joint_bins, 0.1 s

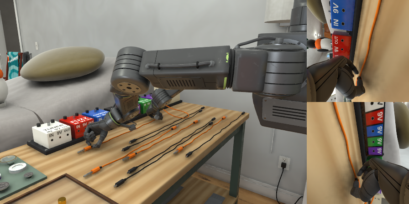R joints 89 13 -124 70 46 -73 64, 646 -174 766, 1 -64 -77, 100 3 0, 7, tips 15 25 90, 15 54 92, 6 37 62, -8 34 55, -18 33 50. L joints 91 22 -127 75 44 -68 63, 648 241 767, 1 64 -77, -100 3 0, 7, tips 14 -25 91, 15 -54 92, 6 -37 62, -8 -34 55, -18 -33 50. Torso joints 625. Base. Camera -9 715 1135, 59 -77 -25, -80 -61 -1

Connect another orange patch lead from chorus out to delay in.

128 128 127 128 128 129 130 24 128 128 128 128 128 128 128 128 128 128 128 128 128 128 128 127 127 128 127 128 128 128 24 128 128 128 128 128 128 128 128 128 128 128 128 128 128 128 128 128 128 128
